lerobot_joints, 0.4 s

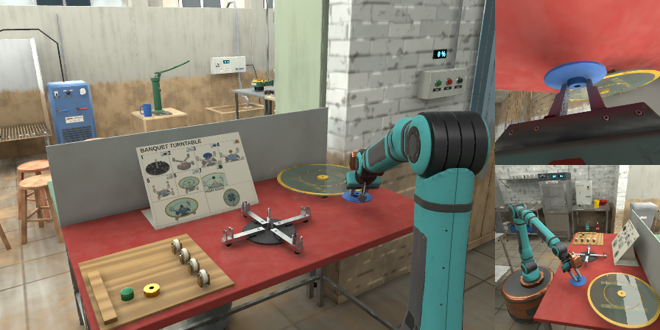R joints 21 1 115 0 20 0, 737 -262 73, 65 -25 -72, 36 93 0, 32. Camera -443 540 626, 91 -29 -30, -31 -95 -3
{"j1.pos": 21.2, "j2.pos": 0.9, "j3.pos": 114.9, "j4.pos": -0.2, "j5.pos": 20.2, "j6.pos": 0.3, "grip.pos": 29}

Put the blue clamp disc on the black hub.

{"j1.pos": 13.0, "j2.pos": -3.9, "j3.pos": 118.1, "j4.pos": -6.1, "j5.pos": 21.7, "j6.pos": 8.0, "grip.pos": 17}
